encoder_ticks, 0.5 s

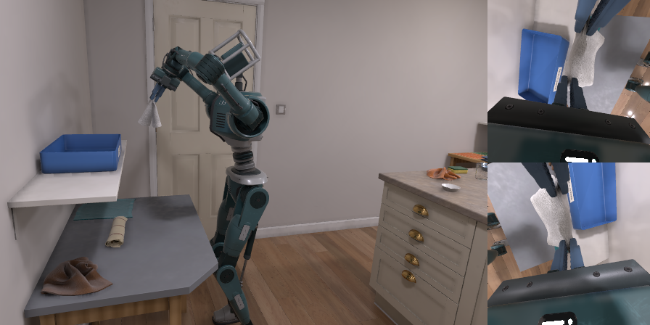R joints 132 33 -91 111 104 -80 -13, 418 -51 1333, 49 20 -85, 86 0 50, 8. L joints 131 31 -90 109 103 -82 -12, 421 44 1335, 49 -19 -85, -87 0 -50, 7. Torso joints 500. Base. Camera 532 1546 1426, -32 -92 -24, -95 32 4
3553,2428,1014,3312,3230,1135,1905,8,3542,2399,1026,3286,3224,1115,1914,7,500,0,0,2048

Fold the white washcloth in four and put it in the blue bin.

3554,2432,1014,3315,3230,1135,1906,6,3543,2395,1027,3284,3224,1114,1914,5,500,9,35,2047
